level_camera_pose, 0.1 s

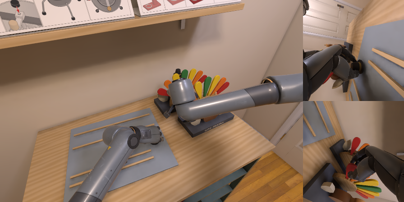R 114 433 510, 51 81 30, -47 -4 88, 25, tips 16 26 124, 25 68 124, 6 68 124, -13 41 66. L -18 550 401, 9 79 60, -99 12 0, 11, tips 16 -27 123, 25 -65 125, 6 -44 67, -13 -40 59. Camera 592, -3 64 77, 100 5 0
R529608377551581530453496588025t500500500i500500500m500500500r500500500 L496638350509579560401512500011t500500500i500500500m500500500r500500500

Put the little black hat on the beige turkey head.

R526601376550581530453496588026i500501500 L496629350509579560401512500000t502489497i499510497m500500498r500500499
